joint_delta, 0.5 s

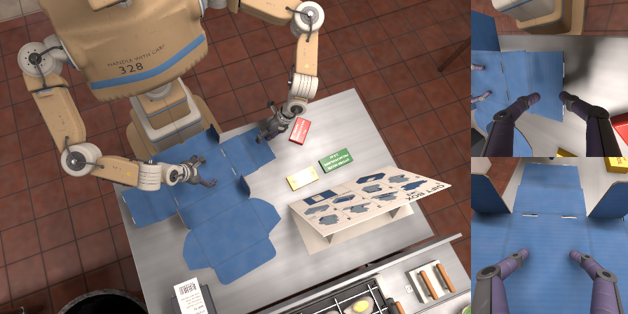R joints 65 11 -78 69 -58 -3 137, 422 20 838, 1 59 -81, 100 0 1, 65, tips 0 -41 145, 0 41 146. L joints 85 47 -103 86 -56 16 42, 419 260 860, 0 -42 -91, 0 91 -42, 30, tips 0 24 147, 0 -23 146. Torso joints 517. Base. Camera 777 -81 2081, -27 16 -95, 48 88 1

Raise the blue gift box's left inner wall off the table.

R496491491480502503491513t500498501i500511501 L496502496489502504487501t500499499i500500500 B500500500
